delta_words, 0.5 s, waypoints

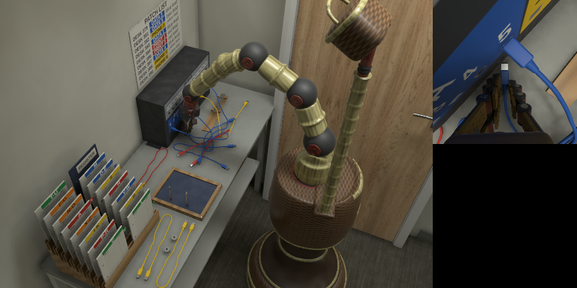R -147 1484 1593, -12 98 18, 93 5 36, 13. Camera 2308, 0 71 71, 100 0 0

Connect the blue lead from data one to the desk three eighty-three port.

R right 11 up 136 away 3 ccw 6 close 13
